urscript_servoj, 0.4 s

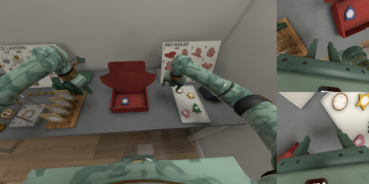R joints 61 38 -57 100 92 -120 116, 532 -232 111, 18 -9 -98, -45 -89 -1, 78. L joints 64 53 -53 113 115 -118 56, 471 250 182, 9 -13 -99, -58 -81 6, 30. Torso joints 295. Base. Head -3 53. Camera 157 -4 572, 60 -3 -80, -5 -100 0
servoj([1.0595, 0.6678, -0.9943, 1.7383, 1.6000, -2.1026, 2.0228]) # right
rq_move(75) # right
servoj([1.1222, 0.9283, -0.9231, 1.9717, 2.0053, -2.0584, 0.9730]) # left
rq_move(186) # left
set_torso([0.295])
set_base([0.000, 0.000, 0.0000])
set_head([-0.0518, 0.9300])

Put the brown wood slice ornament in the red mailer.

servoj([1.0073, 0.7334, -0.9123, 1.4742, 1.4599, -1.9138, 1.9268]) # right
set_base([0.000, 0.000, -0.0003])
